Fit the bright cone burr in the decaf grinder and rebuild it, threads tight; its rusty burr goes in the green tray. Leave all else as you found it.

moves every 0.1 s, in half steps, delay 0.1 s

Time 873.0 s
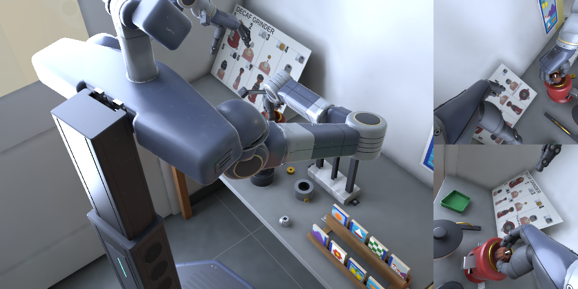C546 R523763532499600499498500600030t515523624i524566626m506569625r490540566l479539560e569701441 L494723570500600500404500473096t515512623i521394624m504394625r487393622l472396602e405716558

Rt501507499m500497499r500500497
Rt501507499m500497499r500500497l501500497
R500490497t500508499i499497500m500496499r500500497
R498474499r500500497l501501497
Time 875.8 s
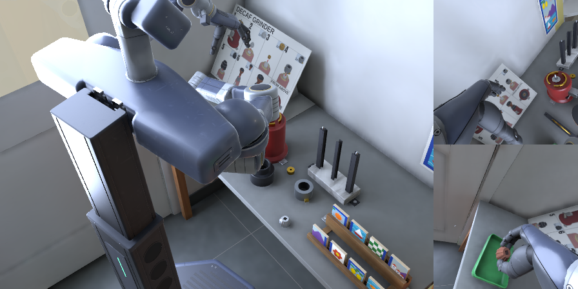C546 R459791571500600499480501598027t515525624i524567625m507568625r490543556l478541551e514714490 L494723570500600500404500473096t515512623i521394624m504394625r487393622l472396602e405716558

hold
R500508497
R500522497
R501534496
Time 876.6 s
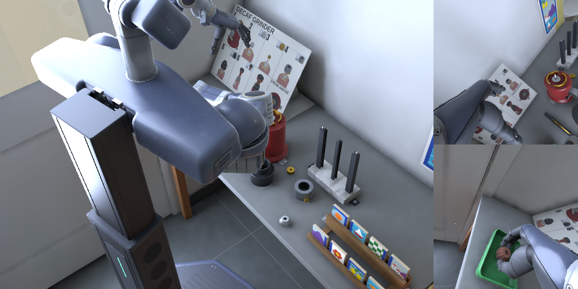C546 R458801571500600499480501598027t515525624i524567625m507568625r490543556l478541551e510719488 L494723570500600500404500473096t515512623i521394624m504394625r487393622l472396602e405716558

Rt500499500i500501500m500501500
R500496497t500499500i500502500m500502500
Rt500497500i500503500m500503500
Ri500503500m500503500
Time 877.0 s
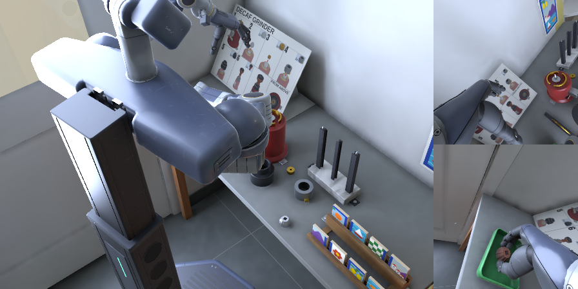C546 R459801571500600500480500598032t515523624i524569625m507570625r490543556l478541551e509720488 L494723570500600500404500473096t515512623i521394624m504394625r487393622l472396602e405716558

hold
Ri500503500r500499502l501498502
Rr500498506l500498505
R501498496r500499504l500499504
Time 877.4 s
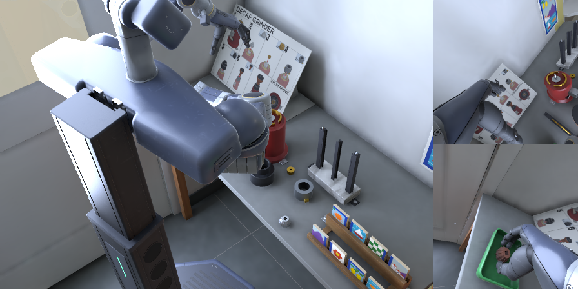C546 R459801571500600500480500598036t515521624i524572625m507573625r490542558l479540553e509719488 L494723570500600500404500473096t515512623i521394624m504394625r487393622l472396602e405716558

R502498494r500497504l500499503
Rr500498504l500500502
R501498496
Rl501500502
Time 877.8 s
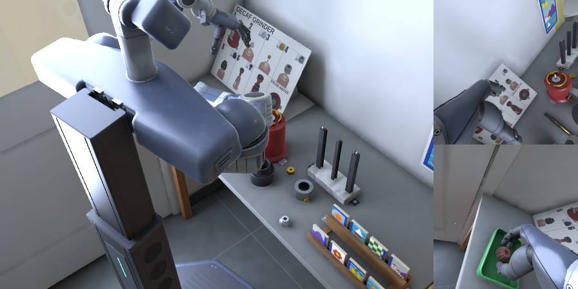C546 R459801571500600500480500598036t515521624i524573625m507573625r490539564l478539557e510720488 L494723570500600500404500473096t515512623i521394624m504394625r487393622l472396602e405716558

Rr500501502
R500490497l501500502
R501470496l500500502
R505448494t500499500i499501500m500501500e529474508
R513426487500496500500e550462505
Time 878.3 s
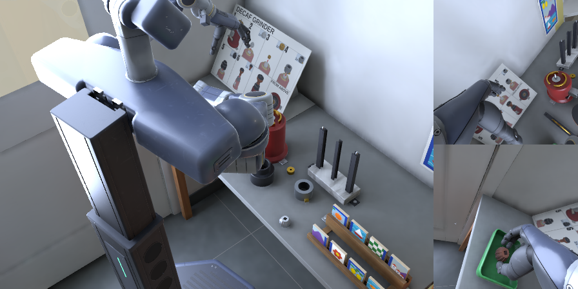C546 R459797571500600500480500598037t515521624i524573625m507573625r490540566l479539559e514717489 L494723570500600500404500473096t515512623i521394624m504394625r487393622l472396602e405716558

R527418473500492500500e571462495
R549426455500490500500e588472481
R565442439500490500500e599478464
R571456431499488502500e599478454
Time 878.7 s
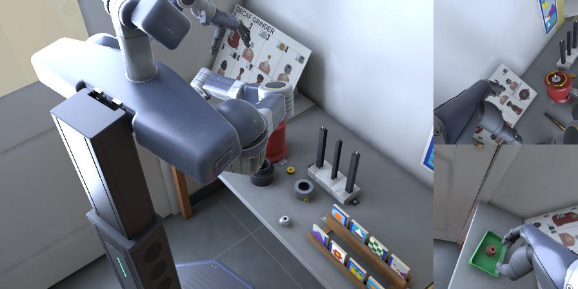C546 R467781564500600500474500597038t515520624i523574625m507574625r490540566l478539560e532710485 L494723570500600500404500473096t515512623i521394624m504394625r487393622l472396602e405716558

R572466427497486500500
R573472423497488500500
R573478420498488499500e581486429
R571482419498486499500e574482424
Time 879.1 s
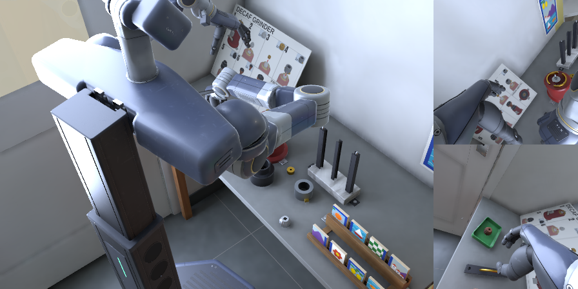C546 R482774548500600500466500594038t515520624i523574625m507574625r490540566l478539560e552707471 L494723570500600500404500473096t515512623i521394624m504394625r487393622l472396602e405716558

R568486416497486500500e568480419
R566488415499488502500e563476412
R564492411500488500500e555472410
R561494408500486500500e547474404
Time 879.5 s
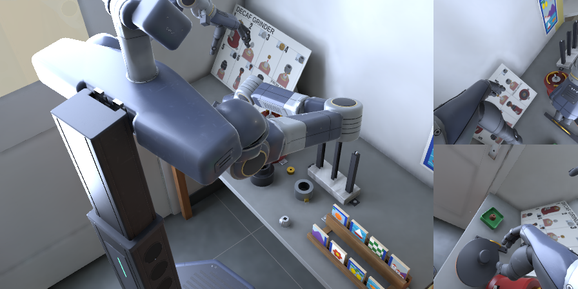C546 R499771528500600500456500590038t515520624i523574625m507574625r490540566l478539560e565702451 L494723570500600500404500473096t515512623i521394624m504394625r487393622l472396602e405716558

R557496407497486500500e538470405
R553500406497486500500e531464404
R550502404500486500500e522460402
R546504401500486500500e512462402
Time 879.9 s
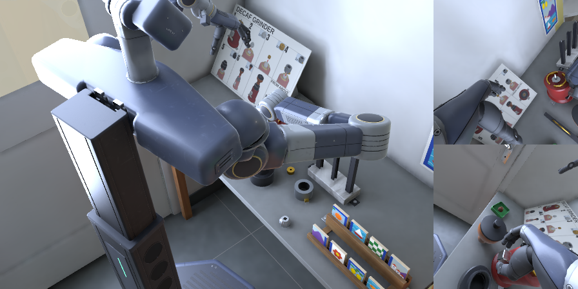C546 R511771508500600500447500585038t515520624i523574625m507574625r490540566l478539560e572695429 L494723570500600500404500473096t515512623i521394624m504394625r487393622l472396602e405716558

R544508402498486499500e505462404
R539510401499488502500
R536514401499488502500
R535518400498486499500
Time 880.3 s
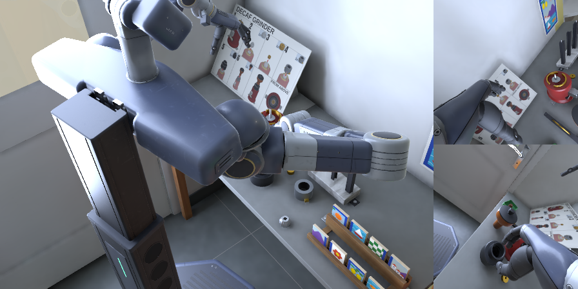C546 R520773486500600500440500580038t515520624i523574625m507574625r490540566l478539560e572688406 L494723570500600500404500473096t515512623i521394624m504394625r487393622l472396602e405716558

R532522400498486499500
R526528400500486500500
R524538404500484500500
R521550414498484499500e454528429
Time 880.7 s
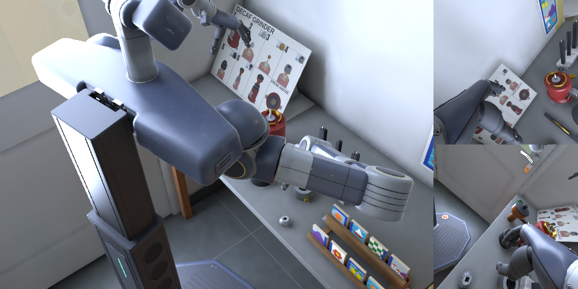C546 R525778468500600500433500574038t515520624i523574625m507574625r490540566l478539560e562691382 L494723570500600500404500473096t515512623i521394624m504394625r487393622l472396602e405716558

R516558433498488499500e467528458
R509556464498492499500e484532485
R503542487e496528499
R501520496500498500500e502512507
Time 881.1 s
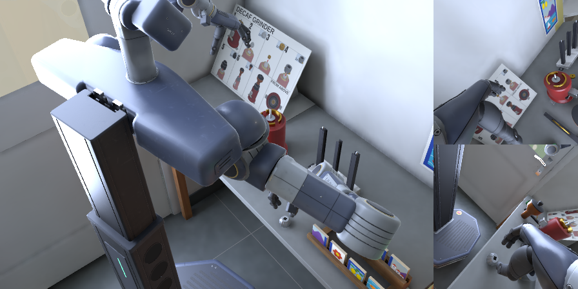C546 R528790456500600500427500569038t515520624i523574625m507574625r490540566l478539560e557698376 L494723570500600500404500473096t515512623i521394624m504394625r487393622l472396602e405716558

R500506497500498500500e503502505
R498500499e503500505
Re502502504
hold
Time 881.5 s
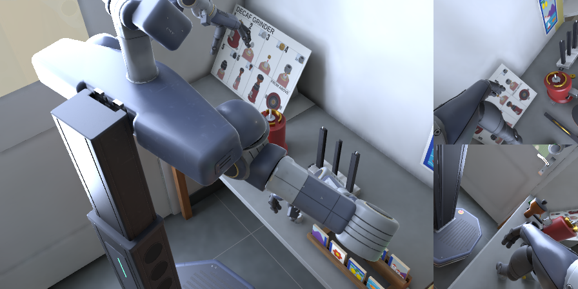C546 R528792456500600500427500568038t515520624i523574625m507574625r490540566l478539560e557698377 L494723570500600500404500473096t515512623i521394624m504394625r487393622l472396602e405716558

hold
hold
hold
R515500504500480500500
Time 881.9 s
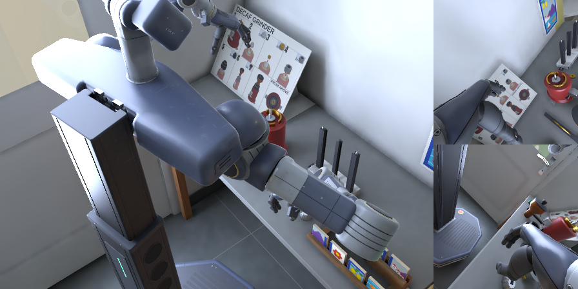C546 R528792456500600500427500568038t515520624i523574625m507574625r490540566l478539560e557698377 L494723570500600500404500473096t515512623i521394624m504394625r487393622l472396602e405716558

R529500508500458500500
R541500516500442500500
R547498518500434500500e542510578
R541498516500438500500e539500575
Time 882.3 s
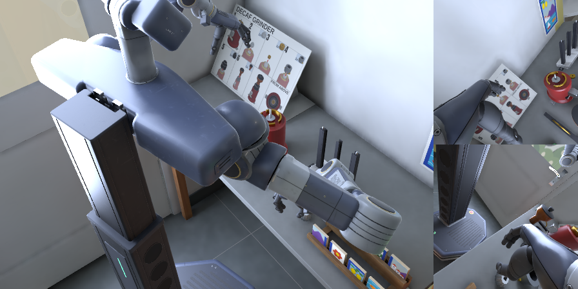C546 R535792458500600500408500540038t515520624i523574625m507574625r490540566l478539560e563701388 L494723570500600500404500473096t515512623i521394624m504394625r487393622l472396602e405716558

R531498512500452500500
R518498507500474500500
hold
hold
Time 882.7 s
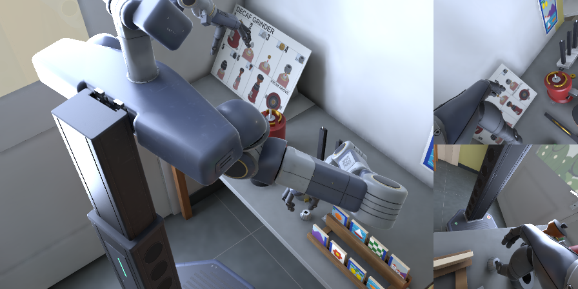C546 R541792460499600500401499512038t515520624i523574625m507574625r490540566l478539560e567701396 L494723570500600500404500473096t515512623i521394624m504394625r487393622l472396602e405716558

hold
hold
hold
R497502500
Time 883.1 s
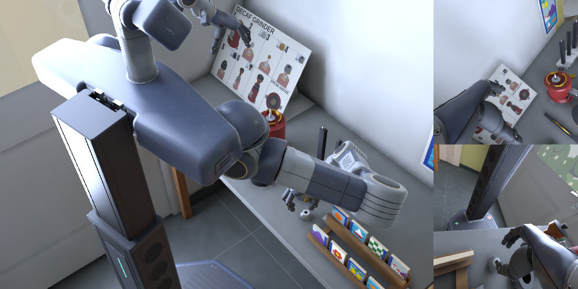C546 R541792460500600500401500512038t515520624i523574625m507574625r490540566l478539560e567701396 L494723570500600500404500473096t515512623i521394624m504394625r487393622l472396602e405716558

R497502500
hold
hold
R500500500498478499500
R503500500498456499500
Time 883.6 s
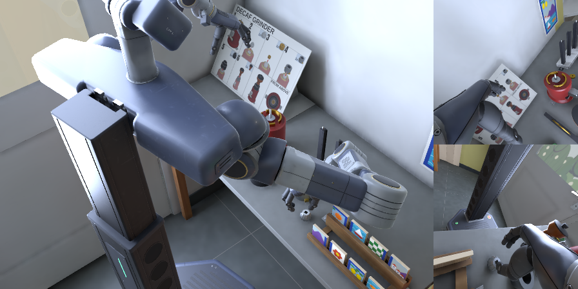C546 R541792460500600499400500506038t515520624i523574625m507574625r490540566l478539560e568702398 L494723570500600500404500473096t515512623i521394624m504394625r487393622l472396602e405716558

R506498502500440500500e520494565
R506498502500430500500
R506498499500424500500e516488579
R506500499500424500500
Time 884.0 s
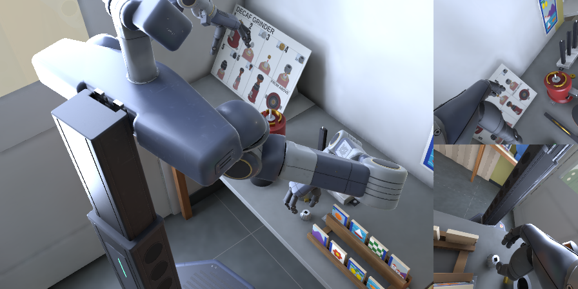C546 R543792461500600500407500464038t515520624i523574625m507574625r490540566l478539560e571700413 L494723570500600500404500473096t515512623i521394624m504394625r487393622l472396602e405716558

R506500499500424500500
R504500501500426500500e503490567
R504498501501438498500
R504498501500452497500
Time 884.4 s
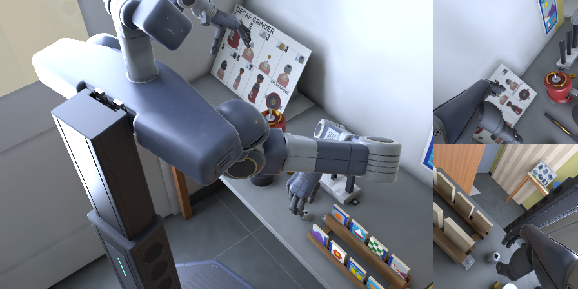C546 R544792461500600500441500420038t515520624i523574625m507574625r490540566l478539560e572698426 L494723570500600500404500473096t515512623i521394624m504394625r487393622l472396602e405716558

R501498498498472499500
hold
hold
R500514497
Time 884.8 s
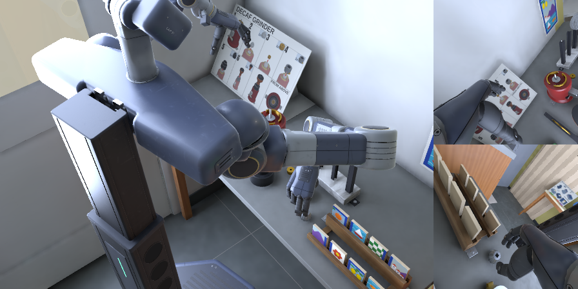C546 R545792461501600500455500410038t515520624i523574625m507574625r490540566l478539560e572698429 L494723570500600500404500473096t515512623i521394624m504394625r487393622l472396602e405716558

R500530497e497514510
R498540499
R498540499
R498532499
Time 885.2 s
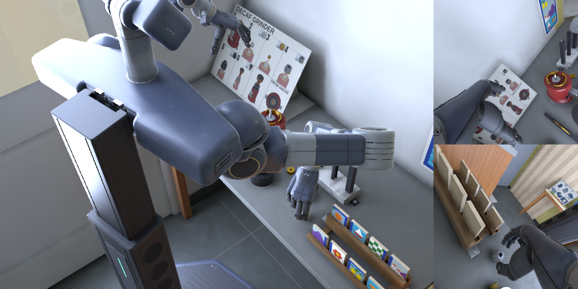C546 R545800461501600500455500411038t515520624i523574625m507574625r490540566l478539560e571702431 L494723570500600500404500473096t515512623i521394624m504394625r487393622l472396602e405716558

R498520499t500504500i500496500m500495500e494524498
R500510497i500495500
R500506497t500504500i500495500m500494500
Rt500499500i500495500m500494500
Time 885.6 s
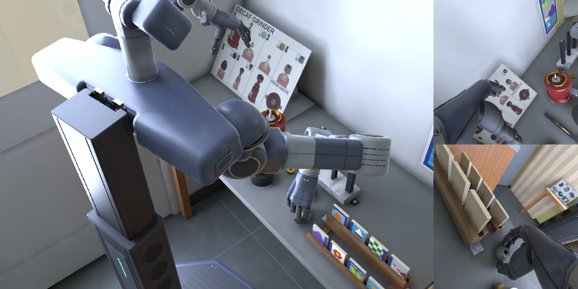C546 R545803461501600500455500411031t515523624i523570625m507569626r490540566l478539560e570706430 L494723570500600500404500473096t515512623i521394624m504394625r487393622l472396602e405716558

Ri500495500m500499500
Rt501502500i500499500m500499500
Rt501508499i500500499m499498499r500500499l500500499
R500496500t501513498i500498499m499496498r500500497l501500497
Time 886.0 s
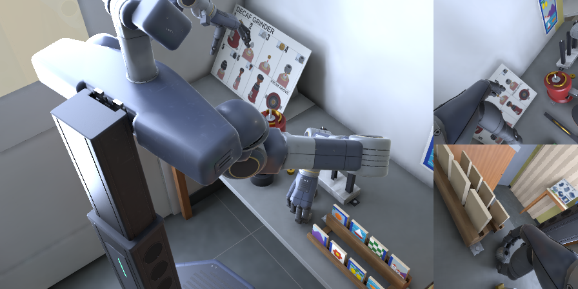C546 R545803461501600500455500411030t515522624i524567626m507567626r490540566l478539560e570706430 L494723570500600500404500473096t515512623i521394624m504394625r487393622l472396602e405716558

R498482499i500496499m500495498
R496462502t501511498i499494499m500494498r500500497l501501497
R490444522500504500500i499493499m500493498r500500497l501500498
R485430544500508500500r500500497l500500498e504468524
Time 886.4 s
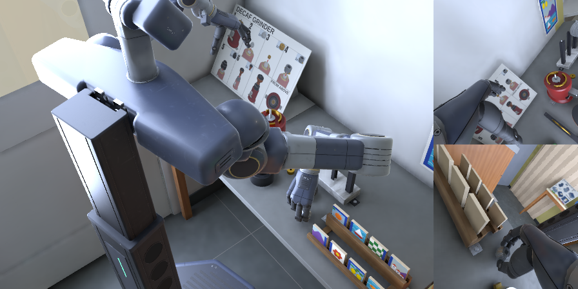C546 R544798462501600500455500411027t515525624i524568625m506567625r490540562l479540556e571702430 L494723570500600500404500473096t515512623i521394624m504394625r487393622l472396602e405716558

R481426562500512500500t501511497m500494498r500500497l500500498e501472534
R477430569500520500500e497480539
R475434572500528500500r500501497l500501498e495482537
R475434575500534500500e494486536
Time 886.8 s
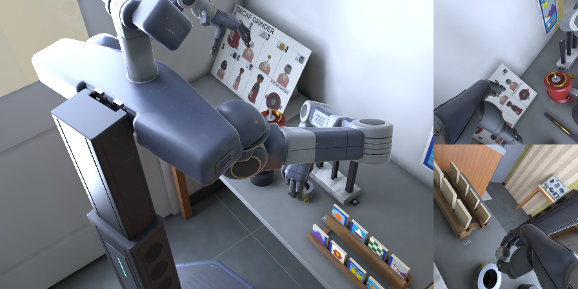C546 R540782476501600500444500417027t515525624i524567626m506567625r490540559l479540554e571696438 L494723570500600500404500473096t515512623i521394624m504394625r487393622l472396602e405716558

R475436575500542500500e494486533
R474440577502550501500r499501499l500501498e495484529
R474442580503556500500
R474442580501562498500
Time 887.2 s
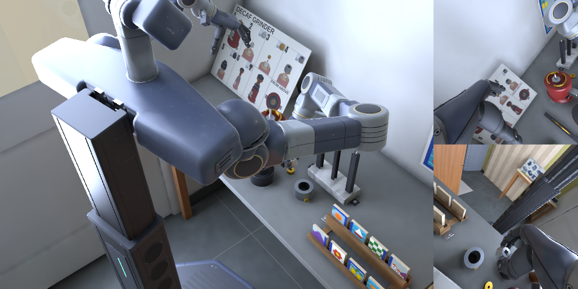C546 R534767496501600500417500445027t515525624i524567626m506567625r490541557l478541551e570693444 L494723570500600500404500473096t515512623i521394624m504394625r487393622l472396602e405716558

R476444578500568500500r500501499e497486513
R477450574502572501500e500486503
R477456569503572500500e501486498
R477458566501572498500e501484498
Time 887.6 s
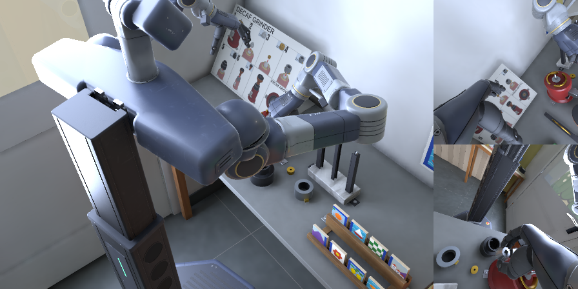C546 R529756513501600499400500494027t515525624i524567626m506567625r490542556l478541551e570690445 L494723570500600500404500473096t515512623i521394624m504394625r487393622l472396602e405716558

R480464563500572500500e501478498
R481470562502574501500e501472498 Le502500501
R481478559503574500500e500468500
R482486555503570500500e495462509
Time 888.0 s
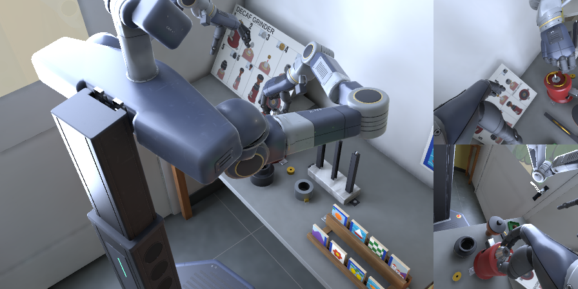C546 R525750527500600499412501547027t515525624i524567626m506567625r490542556l478541551e570684445 L494723570500600500404500473096t515512623i521394624m504394625r487393622l472396602e405716558

R487506536503550500500e495474509
R493522515501528498500e498498506
R499520502501512498500e499504504
Re500502500
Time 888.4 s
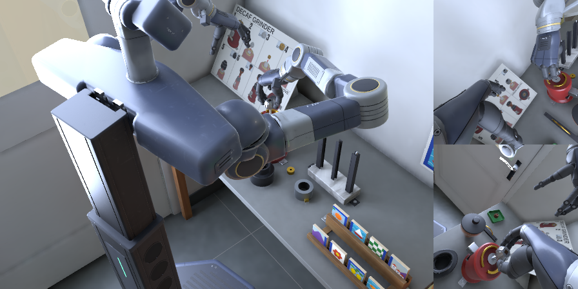C546 R523752532500600499427501568027t515525624i524567626m506567625r490542556l478541551e569680447 L494723570500600500404500473096t515512623i521394624m504394625r487393622l472396602e405716558

Rt500512497i499494498r500501500
hold
hold
hold
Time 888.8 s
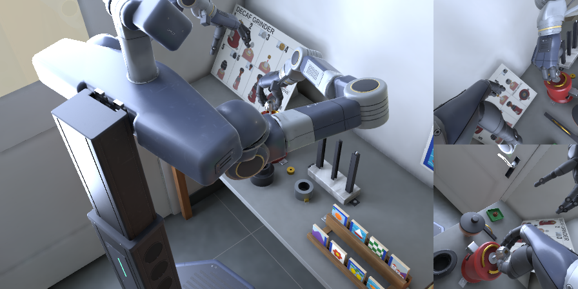C546 R523752532500600499427500568027t514525624i524567625m506567625r490543556l478541551e569680446 L494723570500600500404500473096t515512623i521394624m504394625r487393622l472396602e405716558

R501502498500496500500
R503506500500492500500
R501514498
R500520497
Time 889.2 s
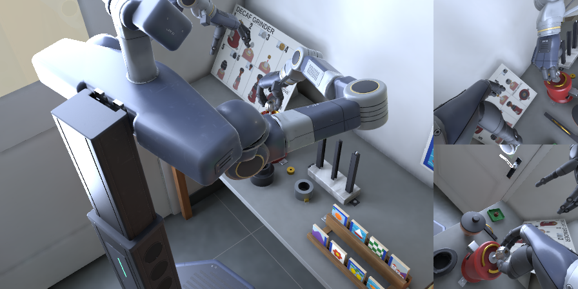C546 R524754532500600499425500566027t514525624i524567625m506567625r490543556l478541551e569683447 L494723570500600500404500473096t515512623i521394624m504394625r487393622l472396602e405716558

R500524497
R498526499
R498528499
R500526497
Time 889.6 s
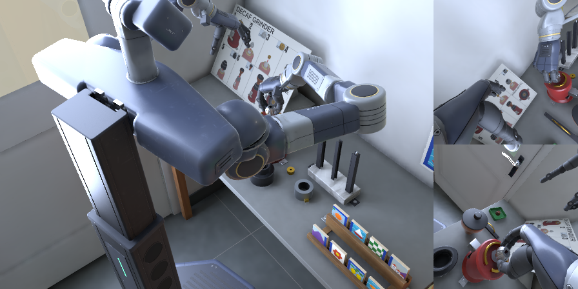C546 R524760532500600499425500566027t514525624i524567625m506567625r490543556l478541551e569687447 L494723570500600500404500473096t515512623i521394624m504394625r487393622l472396602e405716558

R500520497e498508506
R500516497
hold
R500502497
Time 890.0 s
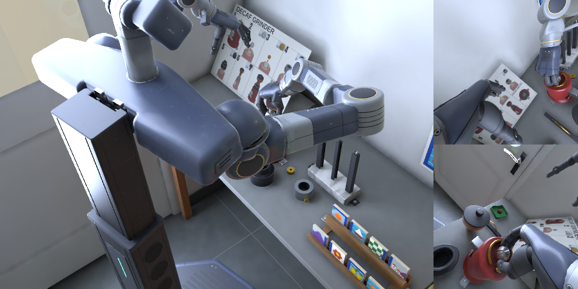C546 R524764532500600499425500566027t514524624i524567625m506566625r490543556l478541551e569688448 L494723570500600500404500473096t515512623i521394624m504394625r487393622l472396602e405716558

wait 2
Rt501509498i499496499m500496499
R500500497t500503500i500499500m500499500
R500498497t500499500i500501500m500501500
R500494497t500498500i500502500m500502500
R500474497i500502500
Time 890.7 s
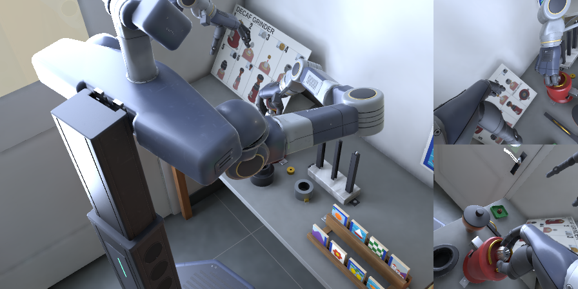C546 R524763532500600499425501566031t514522624i524569625m506568625r490543556l478541551e569688448 L494724570500600500404500473096t515512623i521394624m504394625r487393622l472396602e405716558

R501450496t500501500i500499500m500500499
R510442478500504500500i500501500m500502500r500499501l500499501
R522452456500510500500r500500503l501497503e513462452
R536488434500516500500r500499504l501498505e517472429
